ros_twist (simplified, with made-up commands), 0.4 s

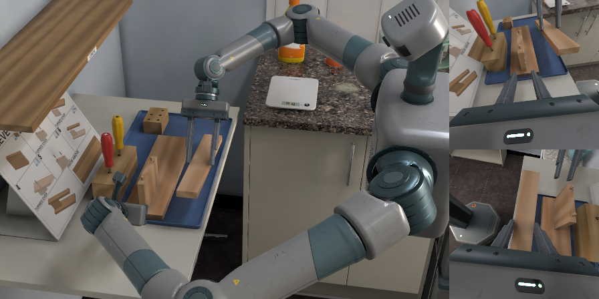R 580 -166 96, -3 62 -79, 100 5 0, 54. L 695 59 84, 3 -82 -57, -100 -4 0, 40. Base. Camera 201 1258 1136, 18 -81 -56, -98 -21 0

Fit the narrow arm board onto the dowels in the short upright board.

right_twist: {linear: {x: 0.045, y: -0.023, z: 0.150}, angular: {x: 0.64, y: 0.02, z: 0.01}}
right_gripper: {position: 0.044}
left_twist: {linear: {x: 0.000, y: -0.001, z: 0.000}, angular: {x: 0.00, y: 0.00, z: 0.00}}
left_gripper: {position: 0.040}
cmd_vel: {linear: {x: 0.000, y: 0.000}, angular: {z: 0.000}}
